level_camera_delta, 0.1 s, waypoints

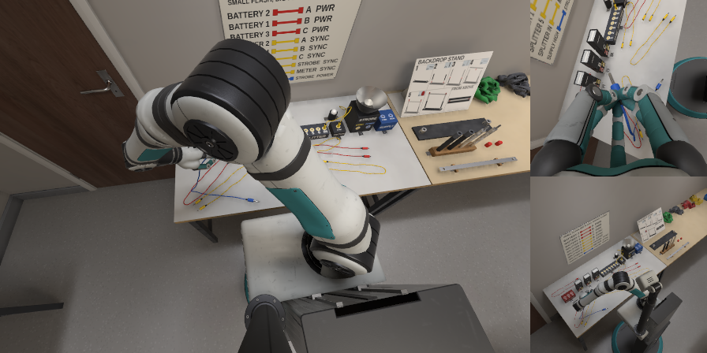R -177 633 409, 50 71 49, -40 70 -59, 6, tips 0 -9 144, 10 -4 145, 8 9 145, -8 9 144, -10 -3 145. Base. Camera 1741, 0 90 45, 100 0 0

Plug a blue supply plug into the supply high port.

R470430500501481503513t500519486i470510473m479474473r520475474l530510473 B500500500
